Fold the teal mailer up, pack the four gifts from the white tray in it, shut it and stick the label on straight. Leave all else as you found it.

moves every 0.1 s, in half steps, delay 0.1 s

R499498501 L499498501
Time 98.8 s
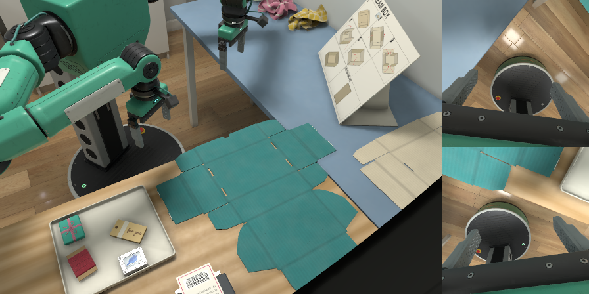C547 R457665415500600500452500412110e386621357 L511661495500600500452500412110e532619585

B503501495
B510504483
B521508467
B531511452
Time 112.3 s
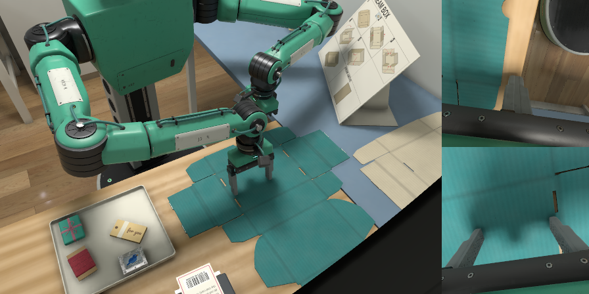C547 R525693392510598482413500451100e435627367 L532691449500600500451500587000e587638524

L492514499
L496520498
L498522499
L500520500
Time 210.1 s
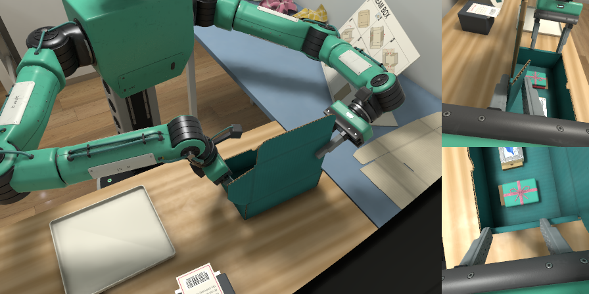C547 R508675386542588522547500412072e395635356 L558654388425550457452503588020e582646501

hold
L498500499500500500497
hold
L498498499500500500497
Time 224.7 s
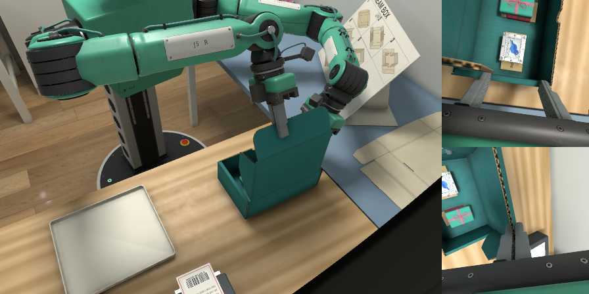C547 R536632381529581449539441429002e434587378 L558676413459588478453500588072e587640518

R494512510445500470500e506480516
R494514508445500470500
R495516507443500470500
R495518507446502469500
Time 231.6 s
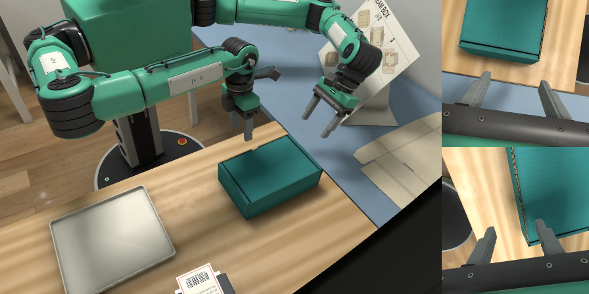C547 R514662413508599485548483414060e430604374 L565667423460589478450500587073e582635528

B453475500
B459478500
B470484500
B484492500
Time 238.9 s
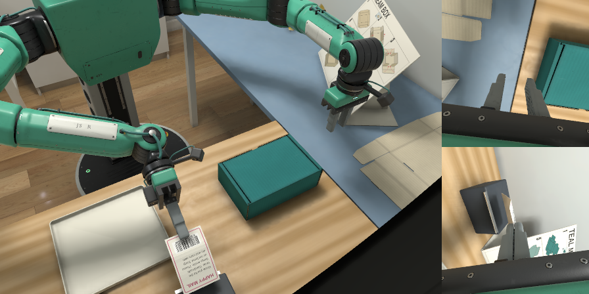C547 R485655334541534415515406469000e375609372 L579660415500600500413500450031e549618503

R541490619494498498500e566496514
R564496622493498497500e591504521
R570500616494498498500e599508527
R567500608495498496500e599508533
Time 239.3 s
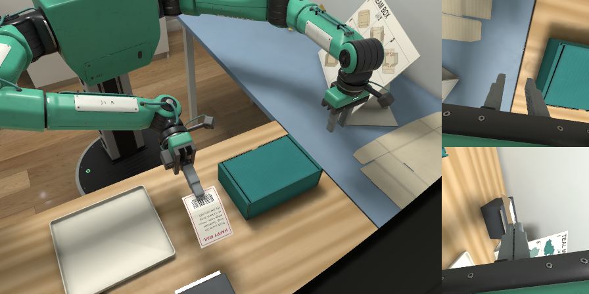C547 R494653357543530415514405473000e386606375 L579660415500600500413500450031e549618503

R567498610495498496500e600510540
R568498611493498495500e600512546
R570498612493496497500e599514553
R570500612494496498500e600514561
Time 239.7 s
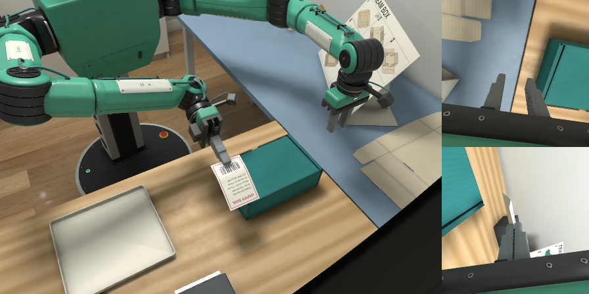C547 R509653380545526414512403477000e406608383 L579660415500600500413500450031e549618503

R568502611495496496500e596518566
R563510594495498496500e582524563
R552520567494498498500 L491498496
R535532530496498498500 L463500476
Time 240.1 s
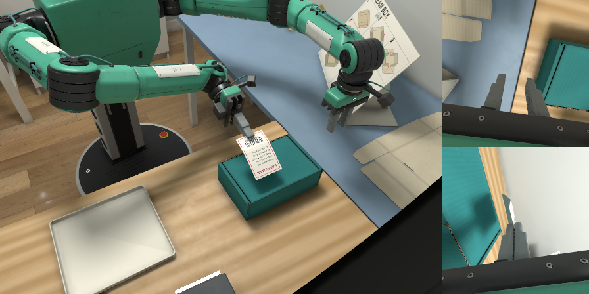C547 R523655401547522414510402481000e425611396 L579660415500600500413500450031e549618503

R517542501 L431502454
R505548489 L413504444
R501548492 L413506444
R501544498e508528506 L414506447e473500452
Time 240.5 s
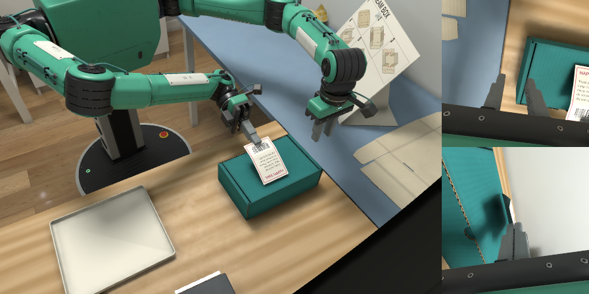C547 R527665402547521414510402482000e431617401 L566661406500600500413500450031e547619497

R500538500e507520505 L415504445
R497522501 L415502445
L414506447
L415506445
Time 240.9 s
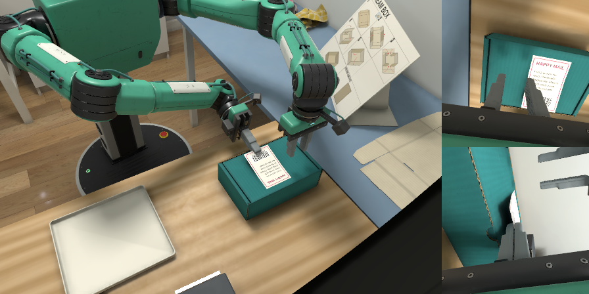C547 R528672402548521414510402482000e432622402 L549662394500600500413500450031e541619488

L420504449
L448500469
hold
L499498502
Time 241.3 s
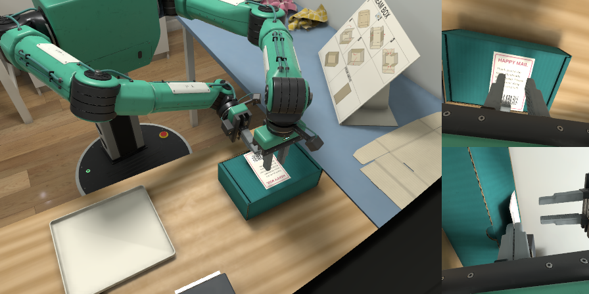C547 R528671402548521415510402482000e432622402 L535663385500600501413500450031e534620478

L499498502
hold
hold
R496498500
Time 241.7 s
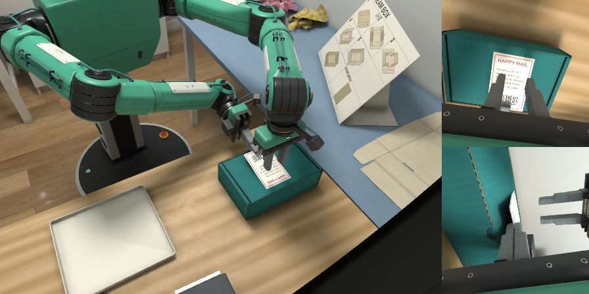C547 R528671402548521415510402482000e432622402 L536663386500600500413500450031e534620478

R496498498
R496496498
hold
hold
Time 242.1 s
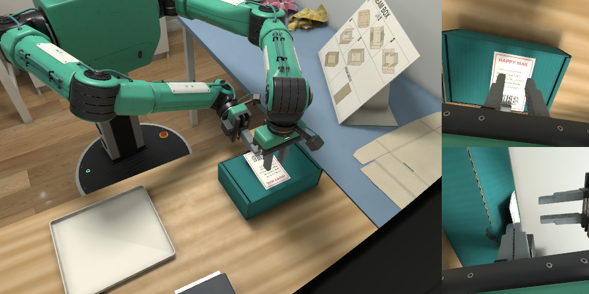C547 R528671401548521414510402482000e432622401 L536663386500600500413500450031e534620478

hold
R493498501 L497532501e498512495
R488498502 L497564501
L497568501
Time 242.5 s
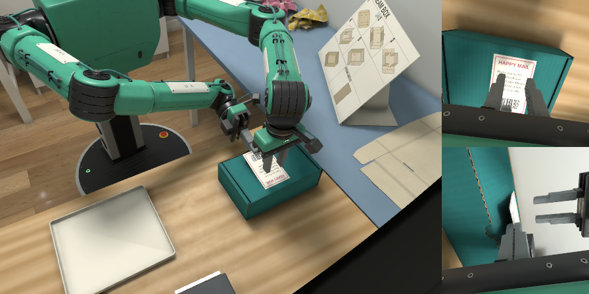C547 R527671402548521415510402482000e432622401 L536668386500600500413500450031e534621478

R496498500 L497548501
L497524501
R497498501500500500513
R497496501
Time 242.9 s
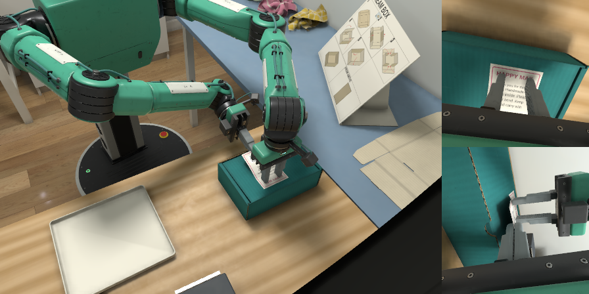C547 R526671401548521415510402482000e431621401 L536676386500600500413500450031e535626479

R497494501
R497492501
R495490507
R481492529
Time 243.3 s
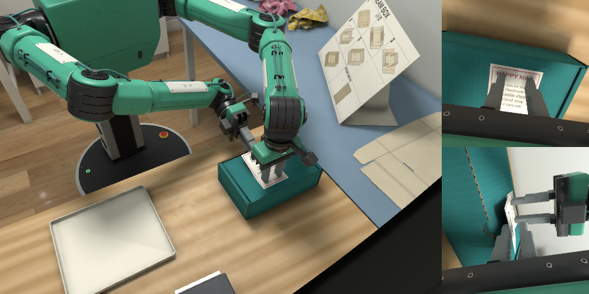C547 R526670402548521415510402482013e431621400 L536676386500600500413500450031e535626479

R465494548
R444494531e485492485 L497494501
R424488496e461478464 L496482505
R408478461e436470445 L481474529
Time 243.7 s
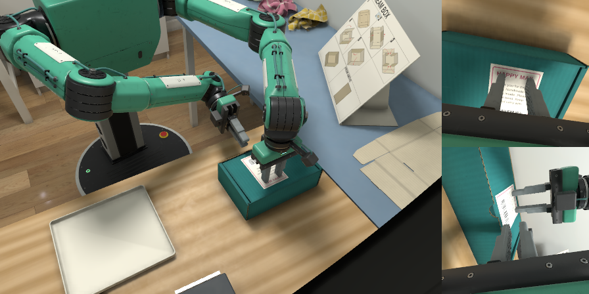C547 R518669408548521415511402482013e430620400 L536676386500600500413500450031e534626479

R398470442e415464434 L467474553
R399464430e402462433 L473492543
R404462423e396462439 L488514519
R419462425e400464449 L496526500
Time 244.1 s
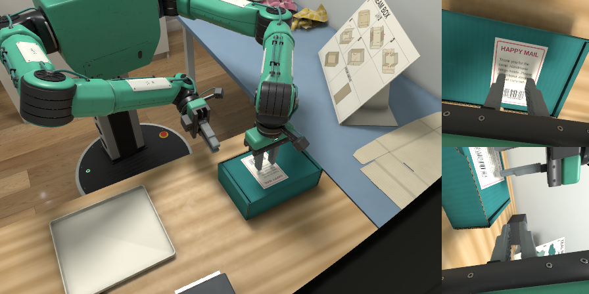C547 R498663396548521415510402482013e414613387 L531673393500600500413500450031e540625486

R434466435e412472461 L498522499
R461476464e449480481 L499510502
R485490489e482496492 L498502504
Re500500500 L498492504
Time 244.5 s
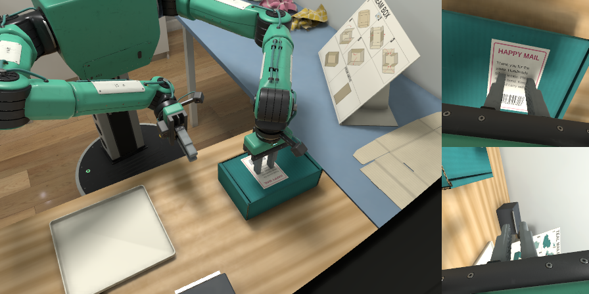C547 R486657385548521415510402482013e397606379 L531676393500600500413500450031e540627486

R500500500 L496480509
L479472535
L464474559e528490542
L471496549
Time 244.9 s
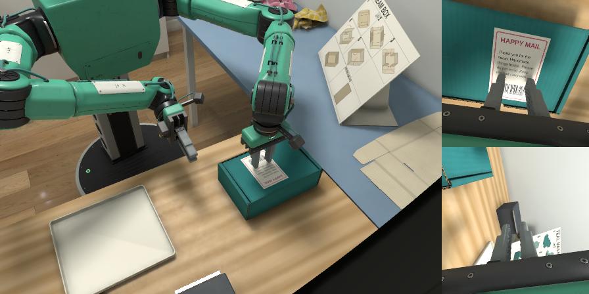C547 R487658385548521415510402482013e397606379 L529673397500600500413500450031e542626488

L489516521
L497530503
L498524499
L497512501
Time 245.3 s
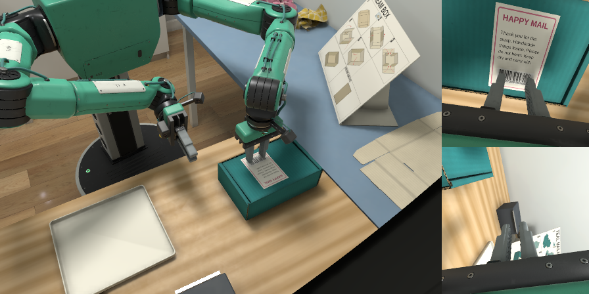C547 R487658385548521415510402482013e397605379 L526676402500600500413500450031e545627493

hold
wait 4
R501498503
hold
hold
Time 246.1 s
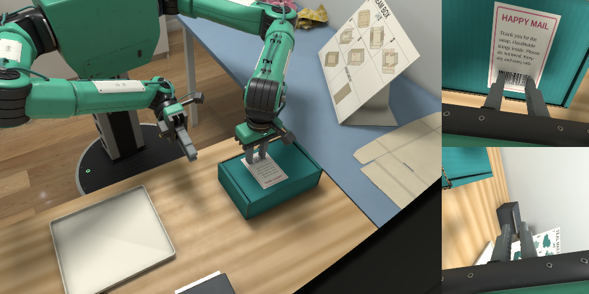C547 R487658385548521415510402482013e398605379 L526677402500600500413500450031e545627493

hold
R498500499500500500537 L500466504500500500520
L508430508
L530422521
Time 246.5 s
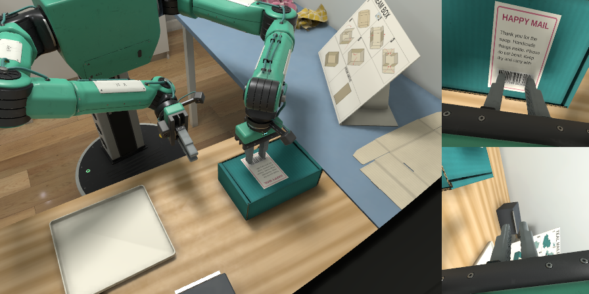C547 R487658385548521415510402482023e398605379 L526675402500600500413500450034e545627493

L554442536
L574464546e522482542
L583474550e523486549
R499498502 L587478552e522492551
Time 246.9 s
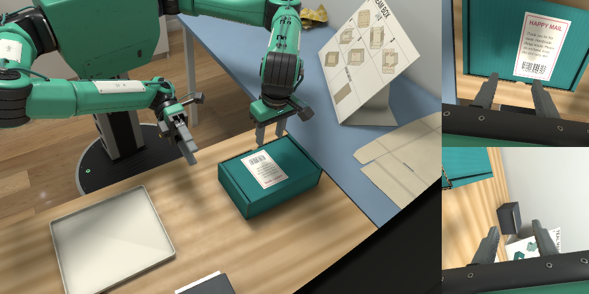C547 R487658385548521415510402482050e398605379 L537662408500600500413500450051e548621500

L589478552e519494547
L588478554
L588478554
L587478552
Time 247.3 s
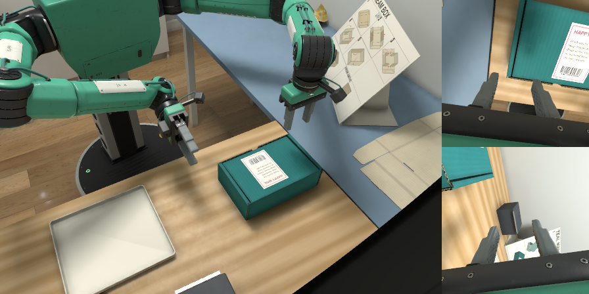C547 R487658386548521415510402482050e398605379 L556658419500600500413500450051e553619511

L578480548
L550486532
hold
hold
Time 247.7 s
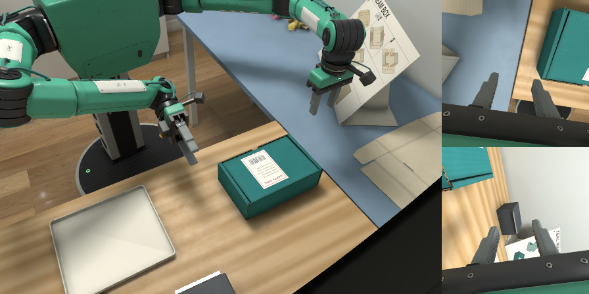C547 R487658386548521415510402482050e398605379 L572655428499600500413499450051e555619518

hold
L497498501
hold
hold
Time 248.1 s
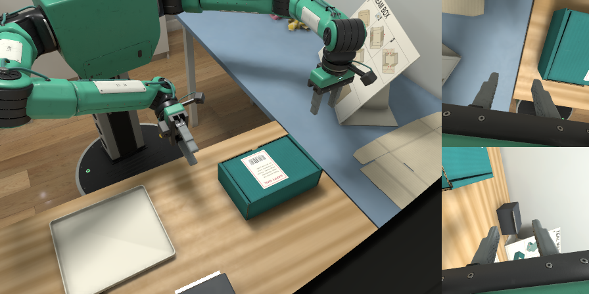C547 R487658386548521415510402482050e398605379 L572655428500600500413500450051e555619518

L497496501
hold
hold
L497498501
